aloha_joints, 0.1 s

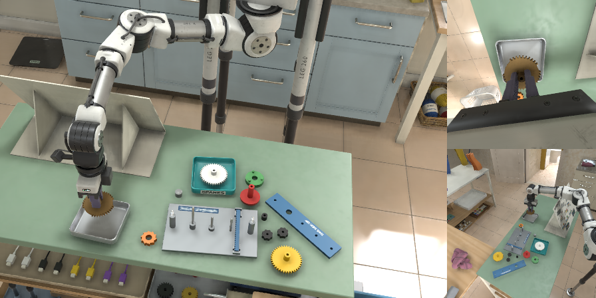R joints 63 103 -103 73 106 -82 -93, 788 -290 957, 0 0 -100, -99 -17 0, 15. Torso joints 674. Base. Camera 1534 136 2008, -69 -11 -72, -21 98 6
[1.102, 1.793, -1.804, 1.271, 1.854, -1.424, -1.618, 0.14, 0.674, 0.000, 0.000, 0.000]

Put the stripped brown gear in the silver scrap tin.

[1.100, 1.772, -1.824, 1.257, 1.838, -1.400, -1.630, 0.00, 0.674, 0.000, 0.000, 0.000]
